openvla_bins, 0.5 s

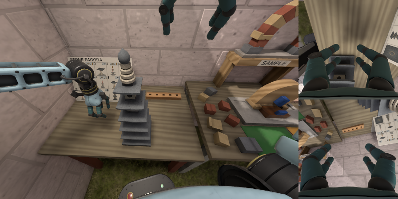R 91 -167 222, 13 27 96, -96 -22 19, 80, tips 18 -48 131, 19 48 131, -19 48 131, -19 -47 131. L -233 57 498, 0 68 73, 4 -73 68, 40, tips 18 28 131, 19 -28 131, -19 -28 131, -19 28 131. Base. Camera 1253, 0 -68 -73

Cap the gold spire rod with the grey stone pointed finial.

done
